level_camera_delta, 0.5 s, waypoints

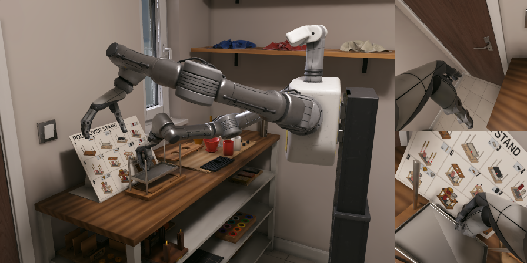R -235 624 1601, 9 99 -5, -85 10 52, 0, tips 18 45 133, 25 58 135, 6 56 134, -11 47 60. L -304 335 1192, 0 100 0, 90 -1 43, 104, tips 9 10 133, 25 -112 135, 7 -113 135, -11 -113 131. Base. Camera 1564, 0 27 96, 100 1 0

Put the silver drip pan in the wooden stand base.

R500518500500500500500t502542474i496477488m498479486r500500500 L500500500500501501500 B500500500
